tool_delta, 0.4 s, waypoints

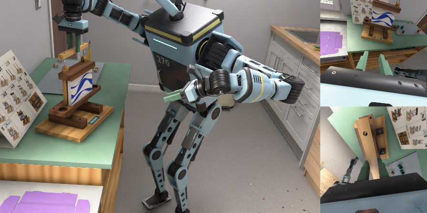R -325 417 1299, 0 100 0, -96 0 29, 23. L 78 517 1105, -81 49 30, 35 0 94, 32. Base. Camera 765, 4 45 89, 100 -8 0

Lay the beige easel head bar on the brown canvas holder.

R499499509500499501477 L501500500
